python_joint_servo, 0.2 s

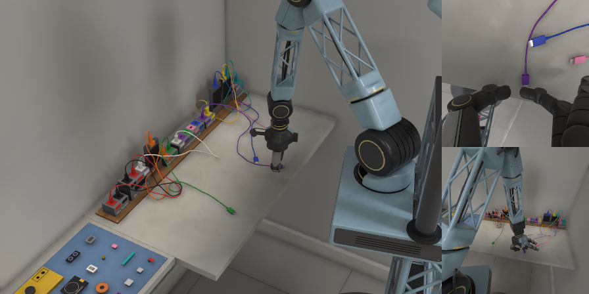R joints 36 39 -1 135 -54 5 106, 410 -296 865, -1 -11 -99, 2 -99 11, 15, tips 0 -20 158, 30 125 157, 0 18 160, -30 124 157. Torso joints 590. Base. Camera 122 1434 2290, 22 -76 -61, -96 -27 -2
arm.servo_j([0.632, 0.675, -0.019, 2.352, -0.947, 0.096, 1.846])
arm.gripper.move(0.015)
arm.move_thumb(0.000, -0.020, 0.158)
arm.move_index(0.030, 0.125, 0.157)
arm.move_middle(0.000, 0.018, 0.160)
arm.move_ring(-0.030, 0.124, 0.157)
torso.move(0.590)
base.move(0.000, 0.000, 0.000)

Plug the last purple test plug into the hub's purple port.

arm.servo_j([0.644, 0.685, -0.010, 2.338, -0.955, 0.100, 1.830])
base.move(0.000, 0.000, -0.001)
